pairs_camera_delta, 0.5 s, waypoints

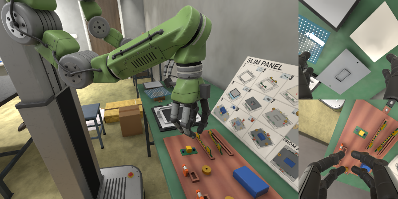R 116 82 423, 12 93 35, 79 -30 53, 13, tips 18 -15 147, 18 14 146, -18 14 146, -18 -14 146. L 172 -184 1038, 8 90 42, 66 -36 66, 126, tips 18 85 140, 18 -84 140, -18 -84 140, -18 84 140. Base. Camera 411, -8 -90 -42

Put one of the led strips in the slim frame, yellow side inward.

R: position x=+64 y=+0 z=+112 rotation rx=+0.2 ry=+22.2 rz=+9.0 thumb thumb_x=+0 thumb_y=+0 thumb_z=-1 index index_x=+0 index_y=+1 index_z=+0 middle middle_x=+0 middle_y=+0 middle_z=+0 ring ring_x=+0 ring_y=+0 ring_z=+0 | L: position x=-5 y=-5 z=+108 rotation rx=-2.7 ry=-36.7 rz=-16.7 thumb thumb_x=+0 thumb_y=+0 thumb_z=+0 index index_x=+0 index_y=+0 index_z=+0 middle middle_x=+0 middle_y=+0 middle_z=+0 ring ring_x=+0 ring_y=+0 ring_z=+0 | base forward=+0 left=+0 turn_left=+0.0
